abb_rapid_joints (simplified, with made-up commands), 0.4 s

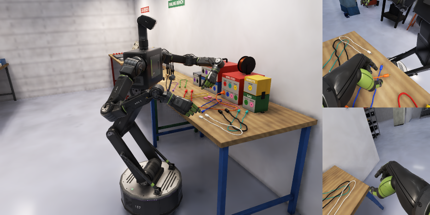R joints -12 50 25 121 62 -56 62, 460 -357 1020, 43 66 -61, 84 -55 -1, 19, tips 15 23 124, 15 71 125, 6 43 74, -10 40 66, -22 39 59. L joints 63 59 -65 88 119 -94 -32, 370 266 972, -62 0 -79, -23 96 18, 19, tips 15 -23 124, 15 -70 126, 6 -44 74, -10 -40 66, -21 -39 60. Torso joints 449. Base. Camera 722 -1474 1457, -35 87 -34, 93 36 -5
T_ROB_R: MoveAbsJ [-11.9,49.8,25.3,121.2,61.5,-56.0,62.2], v10, fine, tool0;
T_ROB_R: g_MoveTo 19.1;
T_ROB_R: Set_thumb [14.9,23.0,124.5];
T_ROB_R: Set_index [15.3,70.9,125.2];
T_ROB_R: Set_middle [6.1,43.2,74.2];
T_ROB_R: Set_ring [-9.8,40.0,66.0];
T_ROB_R: Set_little [-21.6,38.7,59.4];
T_ROB_L: MoveAbsJ [63.0,59.0,-64.6,88.1,118.8,-94.5,-32.4], v10, fine, tool0;
T_ROB_L: g_MoveTo 19.2;
T_ROB_L: Set_thumb [14.6,-22.8,124.2];
T_ROB_L: Set_index [14.9,-70.3,125.7];
T_ROB_L: Set_middle [6.4,-43.8,74.5];
T_ROB_L: Set_ring [-10.1,-40.1,66.0];
T_ROB_L: Set_little [-21.5,-39.1,59.5];
Set_torso [449.3];
Set_base [0.0,0.0,0.0];

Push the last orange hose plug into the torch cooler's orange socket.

T_ROB_R: MoveAbsJ [-11.8,49.9,25.3,121.2,61.6,-56.1,62.3], v10, fine, tool0;
T_ROB_R: g_MoveTo 18.8;
T_ROB_R: Set_thumb [14.9,23.2,124.0];
T_ROB_R: Set_index [15.2,71.0,125.3];
T_ROB_R: Set_middle [6.5,43.4,73.7];
T_ROB_R: Set_ring [-9.9,40.1,65.4];
T_ROB_R: Set_little [-21.4,38.7,59.4];
T_ROB_L: MoveAbsJ [65.5,55.2,-76.5,87.1,124.0,-92.2,-48.4], v150, fine, tool0;
T_ROB_L: g_MoveTo 19.0;
T_ROB_L: Set_thumb [14.6,-22.9,124.2];
T_ROB_L: Set_index [14.8,-70.3,125.7];
T_ROB_L: Set_middle [6.3,-43.8,74.6];
T_ROB_L: Set_ring [-10.1,-40.2,65.7];
T_ROB_L: Set_little [-21.2,-39.1,59.6];
Set_torso [448.2];
Set_base [0.0,0.1,0.0];
